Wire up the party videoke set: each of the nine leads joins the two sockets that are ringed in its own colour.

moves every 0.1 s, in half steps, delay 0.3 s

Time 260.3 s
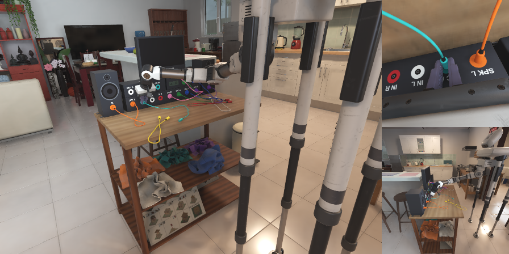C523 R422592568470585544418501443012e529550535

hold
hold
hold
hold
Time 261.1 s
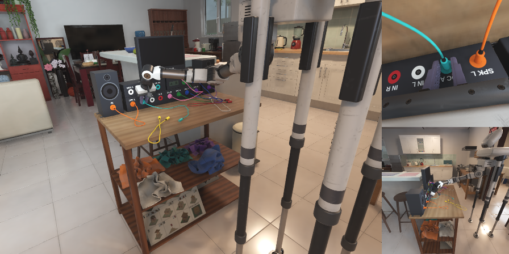C523 R423592567469585544418500443022e530551536

R532470469498494499500e532494513
R540470467498492499500e543492516
R531478478500494500500e537470521
Re518446523
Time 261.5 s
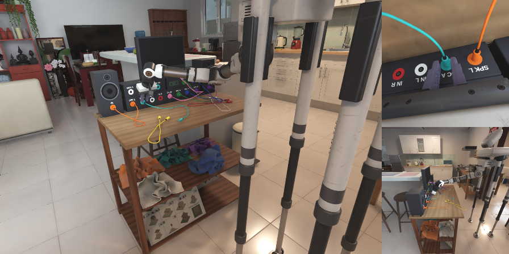C523 R425589565468585543419499441022e533551536

Re505428523
Re505422521
R500498503e498424516
Re496424512
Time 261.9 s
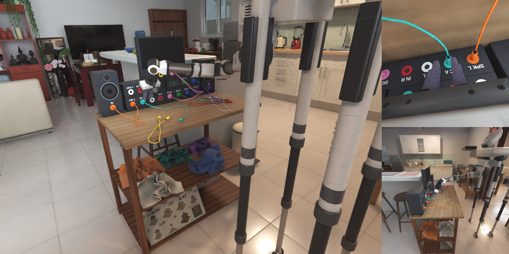C523 R430584560466585542422499438022e539545540

Re494422508
R507498497500498500492e501426506
R535490486500492500500e530444509
R567484472500488500500e571468514
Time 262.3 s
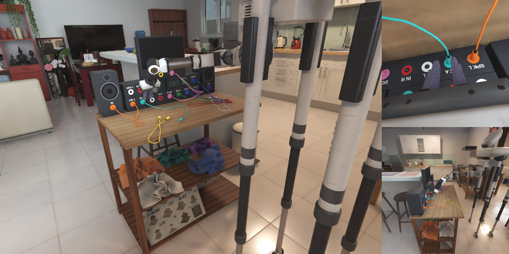C523 R430584560467585542421500438022e539530544

R594488469498484499500
R603488473498482499500
R611498479498482499500e622486501
R614500481500482500500e623480492
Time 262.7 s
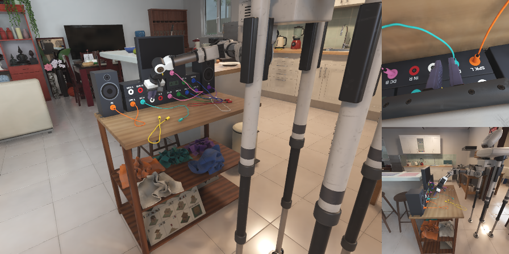C523 R439583556464584540425500434014e546519546

R616502482500482500500
R616502482500480500500
R615504484498480499500
R616504485498482499500e623482452
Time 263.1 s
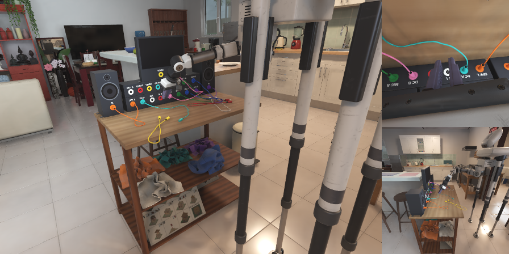C523 R461582552460585535434499425014e569515546

R615502484498482499500e619474443
R615502484500482500500e618470432
R615500484500482500500
R616504485501482498500
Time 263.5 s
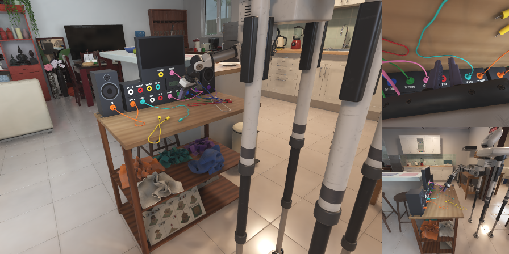C523 R484582549455585529444499417014e595513539

R615502484500482500500
R615502484500482500500
R616502485500482500500
R614502485500482497500
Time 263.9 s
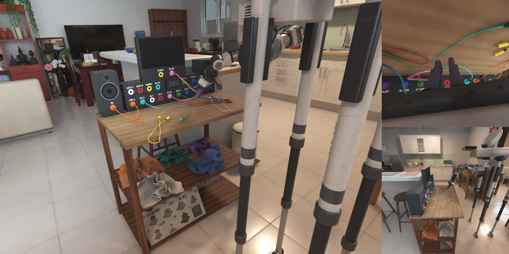C523 R507583545452585524456500410014e618507523

R614504485500482497500
R609504485500480500500
R598508486500482500500
R583510488500482500500e534524421
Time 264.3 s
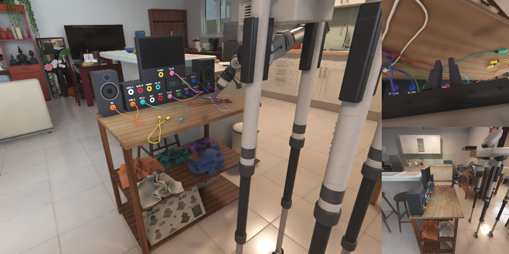C523 R530583542450585517467500406014e635498502

R563514491500486497500
R546514494500488500500
R527512497500492500500
R513510499500494500500
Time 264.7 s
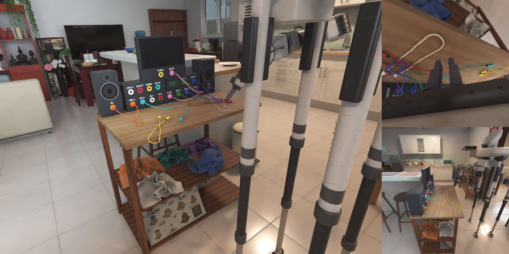C523 R548584539448584511479499402014e644500482

hold
hold
hold
R494506501501496498500
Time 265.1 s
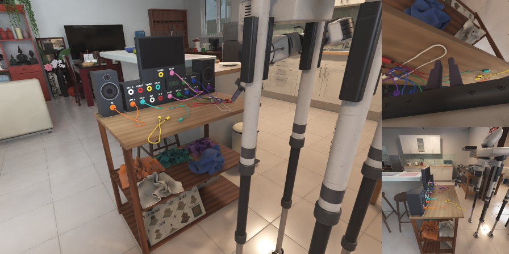C523 R553587538447584508484499401014e646504476

R489516502501490498500
R480532503501482498500
R475542504500476500500e488532551
R472544505498478499500e485530556
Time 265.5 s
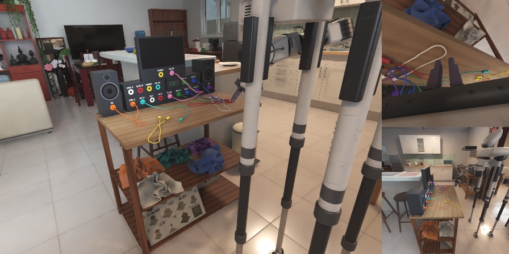C523 R553587539447585508486500401014e646504477

R473540503498484499500
R477536501501490498500
R480530500
R486522500
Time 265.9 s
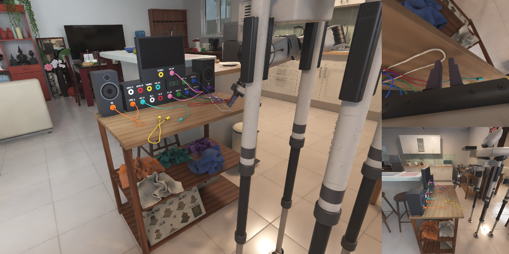C523 R548595539447585499500499400014e644510486

R490516500
hold
hold
R498504499500500500496
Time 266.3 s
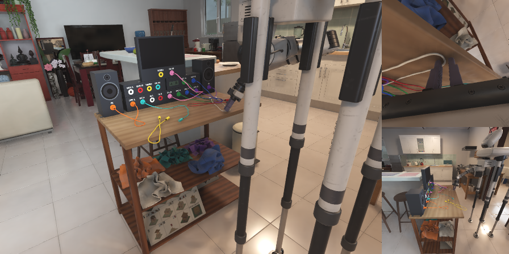C523 R544601539448585498503500400014e642514492

hold
hold
hold
R498504503500500500497
hold
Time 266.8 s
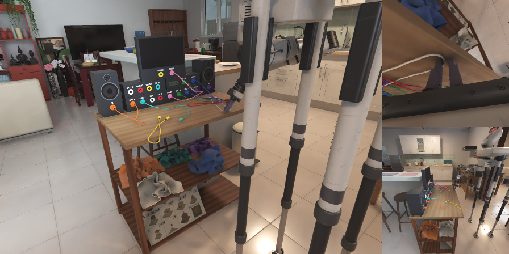C523 R544601539448585498503500400014e642514492

R498504503502502501497
hold
hold
R499504502500500500500
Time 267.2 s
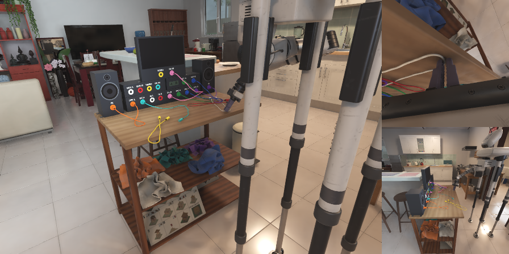C523 R544601539448585498504500400003e642514492

R499502502
R497498500500500500505
R494490498
R492478494
R486464492500500497500e494466508
R479452492499500494500e487450518
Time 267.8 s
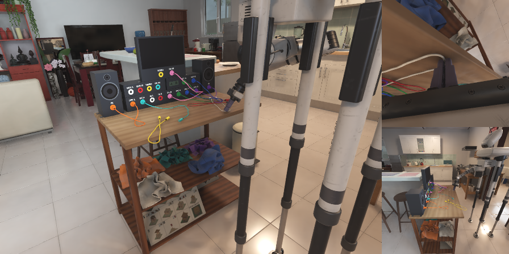C523 R544601539447585498503500400003e642514492

R469440492500500493500
R464428492501500491500
R460414491500498490500
R459404493499500487500e468422524
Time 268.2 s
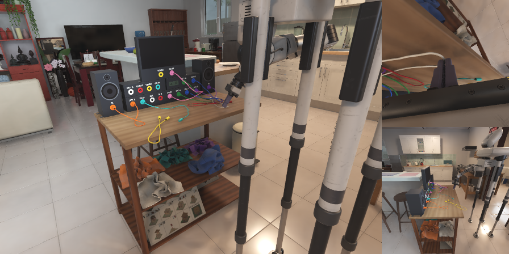C523 R540593538450587498503500400003e641508493

R460400494499500487500e470440521
R466394496499500487500e480464515
R472392495500504490500e489492512
R478394497499510492500e489486509
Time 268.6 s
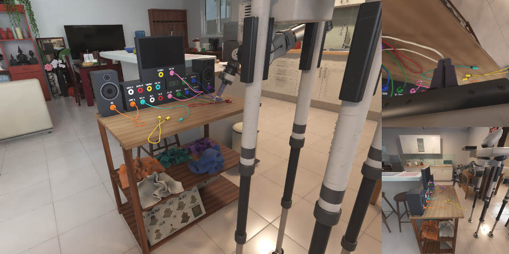C523 R533576536457590499503500400003e636495498

R480400498500516493500e489490512
R482404497499520494500e486484510
R485410497498526496500e490492510
R488414496498532499500e492502511
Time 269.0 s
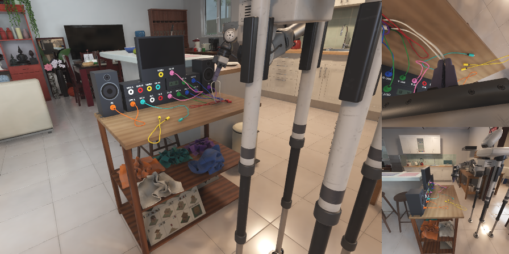C523 R528555535465593501498500400003e632489501

R490418497500538500500e490496510
R491422499500540500500e489488509
R490422500499540502500e484490516
R488422499499540502500e480490520
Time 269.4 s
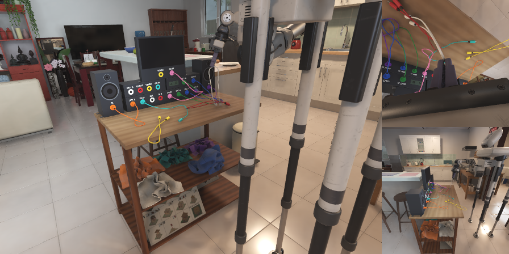C523 R525536535468594507479500402003e630487503

R490422497500540500500e477478518
R490422497500540500500e472476522
R490426497500538500500e467484528
R491432499500536500500e464494536
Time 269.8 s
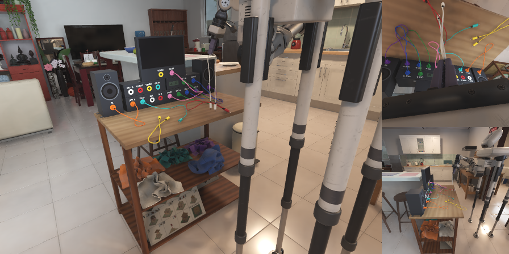C523 R523521535471594516452500412003e627485505

R493442500500530500500e467488528
R493452500500524500500e474484519
R496466499500518500500e478488514
R497478500500512500500e482498514
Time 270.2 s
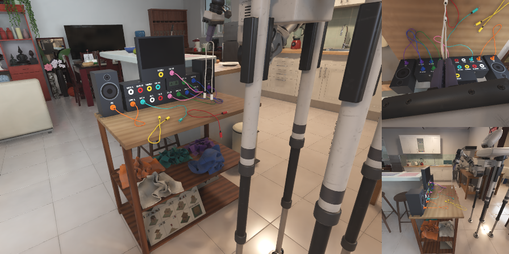C523 R522506534476594523431501428003e621482511

R497488500500508500500e489502512
hold
hold
hold
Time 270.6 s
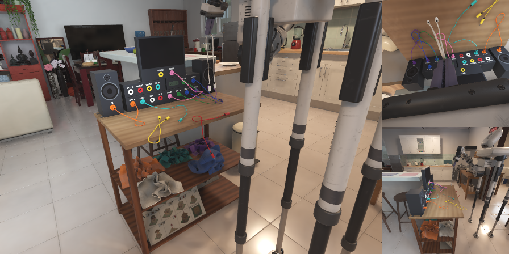C523 R521500534479594526423501436003e616480514

R500500500
hold
hold
hold
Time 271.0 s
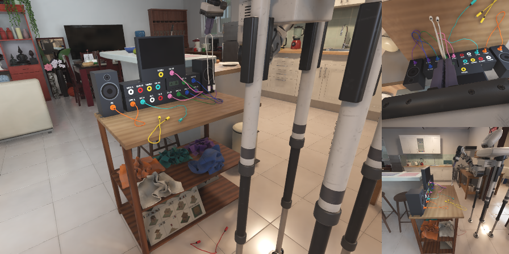C523 R521499534479594526422501437003e615480515

hold
hold
hold
hold
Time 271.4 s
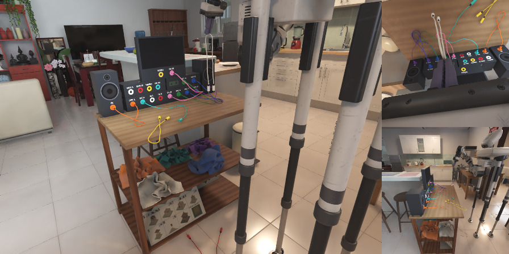C523 R521499534479594526422501437003e615480515

hold
hold
hold
hold
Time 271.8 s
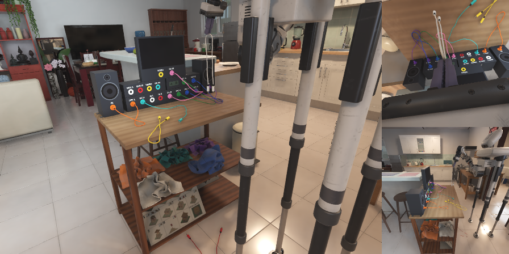C523 R521499534479594526422501437003e615480515

hold
hold
hold
hold
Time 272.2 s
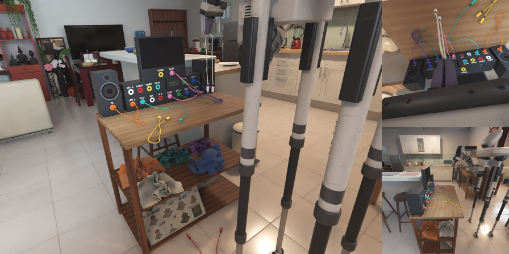C523 R521499534479594526422501437003e615480515

hold
hold
hold
hold
